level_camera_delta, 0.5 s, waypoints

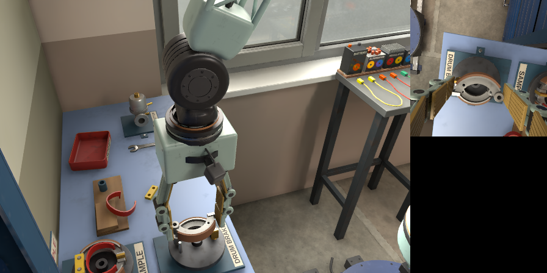R -27 570 452, -3 100 2, -95 -2 -32, 94. Camera 694, -1 62 79, 100 1 0

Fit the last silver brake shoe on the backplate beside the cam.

R508514486498504498491
